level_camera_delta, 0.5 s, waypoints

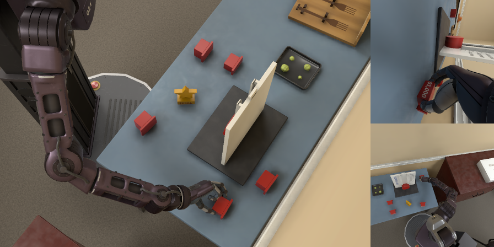R 52 1339 293, 67 62 -41, 52 0 85, 41, tips 13 12 104, 20 66 105, 5 66 105, -8 34 54, -18 33 49. Base. Camera 1360, -3 93 37, 100 3 0

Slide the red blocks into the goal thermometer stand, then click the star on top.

R493454511499499500485t502525495i499485497m500488497r500500497l501500497 B499500500
